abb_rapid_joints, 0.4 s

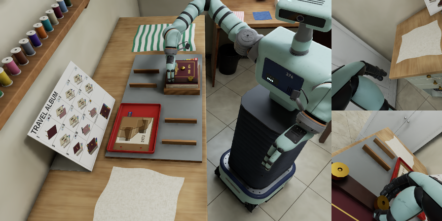R joints 79 116 -77 118 -68 52 133, 416 -378 1013, -1 1 -100, 74 67 0, 23, tips 12 21 104, 20 57 105, 5 56 105. L joints 104 83 -56 107 124 -109 85, 497 259 1205, 0 0 -100, -100 0 0, 81, tips 13 10 103, 18 -89 104, 3 -90 105. Torso joints 221. Base. Camera 903 391 1798, -32 -58 -75, -82 56 -8
T_ROB_R: MoveAbsJ [79.2,115.7,-76.9,117.8,-67.6,51.9,133.3], vmax, fine, tool0;
T_ROB_R: g_MoveTo 22.6;
T_ROB_R: Set_thumb [12.1,21.3,104.2];
T_ROB_R: Set_index [19.7,57.2,104.9];
T_ROB_R: Set_middle [5.4,55.8,105.5];
T_ROB_L: MoveAbsJ [104.5,83.4,-56.2,107.2,123.7,-109.2,84.9], vmax, fine, tool0;
T_ROB_L: g_MoveTo 80.6;
T_ROB_L: Set_thumb [12.7,10.3,103.3];
T_ROB_L: Set_index [17.8,-89.0,104.3];
T_ROB_L: Set_middle [3.5,-89.5,105.2];
Set_torso [220.6];
Set_base [0.0,0.0,0.0];

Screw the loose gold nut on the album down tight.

T_ROB_R: MoveAbsJ [79.6,107.6,-76.2,105.4,-60.8,74.5,90.4], vmax, fine, tool0;
T_ROB_R: g_MoveTo 35.9;
T_ROB_R: Set_thumb [12.1,15.3,104.2];
T_ROB_R: Set_index [19.7,63.2,104.9];
T_ROB_R: Set_middle [5.4,64.9,104.6];
T_ROB_L: MoveAbsJ [104.4,83.2,-56.2,107.1,123.6,-109.2,84.8], vmax, fine, tool0;
